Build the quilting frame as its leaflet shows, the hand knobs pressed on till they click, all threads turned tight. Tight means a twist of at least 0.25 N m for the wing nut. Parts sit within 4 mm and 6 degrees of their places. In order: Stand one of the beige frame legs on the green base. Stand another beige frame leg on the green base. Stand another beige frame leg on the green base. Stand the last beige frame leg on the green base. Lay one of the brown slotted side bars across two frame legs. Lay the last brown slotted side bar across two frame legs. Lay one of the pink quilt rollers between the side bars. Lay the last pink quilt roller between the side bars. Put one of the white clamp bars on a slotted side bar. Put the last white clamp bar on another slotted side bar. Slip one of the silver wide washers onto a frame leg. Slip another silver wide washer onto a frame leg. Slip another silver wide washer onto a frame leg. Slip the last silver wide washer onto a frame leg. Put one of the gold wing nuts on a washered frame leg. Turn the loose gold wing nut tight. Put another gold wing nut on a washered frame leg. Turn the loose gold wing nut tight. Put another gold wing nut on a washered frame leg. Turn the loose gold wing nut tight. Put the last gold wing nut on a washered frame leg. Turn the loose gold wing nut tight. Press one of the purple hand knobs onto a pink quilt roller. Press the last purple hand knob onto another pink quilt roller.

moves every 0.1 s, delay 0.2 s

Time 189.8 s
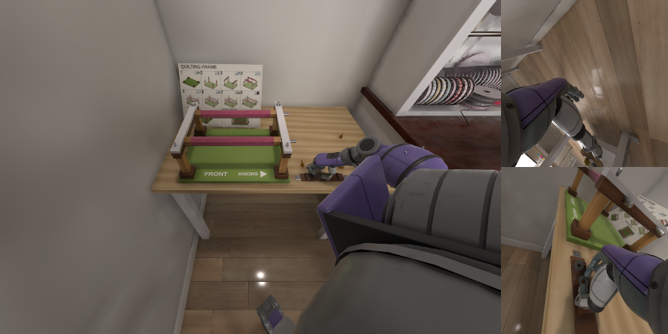C550 R568639355495600502412495547009t518529607i518563608m506544568r490540560e603568277 L496710137592540493533436569096t515512623i521394624m504394625r487393622e451601168 E460550

R500469500
R500455500e516470497
R500448500500501500500t499502499m500501499r500502499e516468497
R497445501
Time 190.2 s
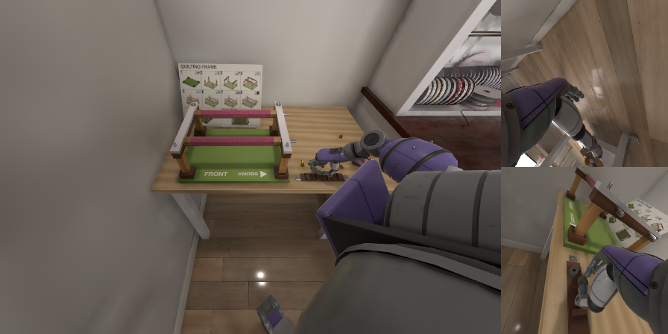C550 R568631355496600502412495547009t518530607i518563608m506544565r490541558e605565276 L496710137592540493533436569096t515512623i521394624m504394625r487393622e451601167 E460550

R492446501500501501500
R481450503
R469456505499501500500e501486512
R458468507499501500500
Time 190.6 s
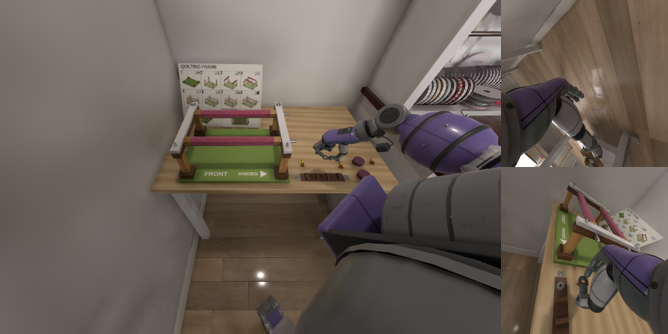C550 R566608355495600503413494548009t518530607i518563608m506545564r490543557e611553275 L496710137592540493533436569096t515512623i521394624m504394625r487393622e451601167 E460550

R451478509
R449486508500501500500
R450489508500501500500
R459492506e490489527
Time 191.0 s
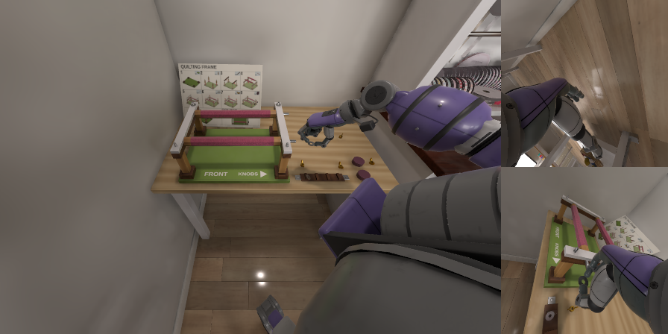C550 R546596359496600502413495549009t518530607i518562608m506545564r490543557e610546286 L496710137592540493533436569096t515512623i521394624m504394625r487393622e452601168 E460550

R470494505
R485497502
hold
hold
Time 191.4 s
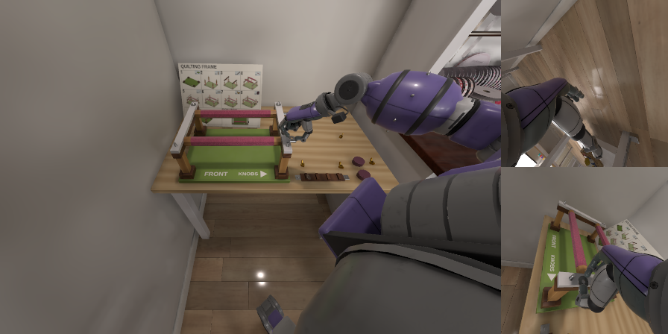C550 R533593360496600502413496550009t518530607i518562608m506545564r490543557e606541295 L496710137592540492533436569096t515512623i521394624m504394625r487393622e451601167 E460550

hold
hold
R499500499
R498500497502501499500
R497500495503501499500
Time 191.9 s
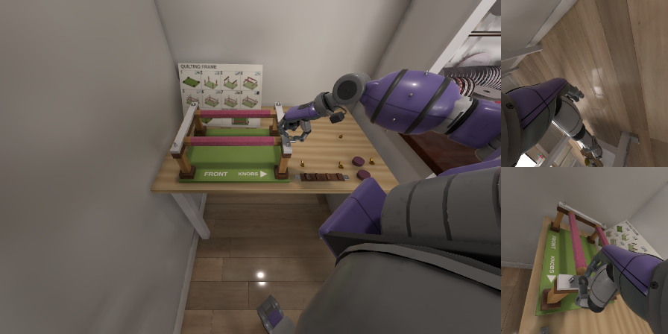C550 R533593360496600502413495550009t518530607i518562608m506545564r490543557e606541295 L496710137592540493533436569096t515512623i521394624m504394625r487393622e451601167 E460550

R497500495504500499500
R497501494504500499500
R497501494503500498500
R497500494503500498500
